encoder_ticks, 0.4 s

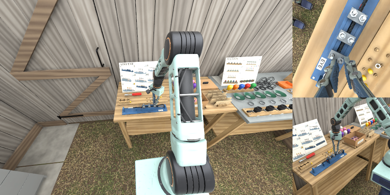R joints 3 41 2 100 -1 39 47, 541 -16 81, 0 0 -100, 75 66 1, 14. Torso joints 439. Base. Camera -1 126 726, 68 -8 -73, -12 -99 0
2085,2518,2068,3182,2032,2489,2588,14,439,0,0,2048

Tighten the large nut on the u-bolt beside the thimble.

2063,2514,2037,3191,2061,2478,2681,8,439,0,0,2048
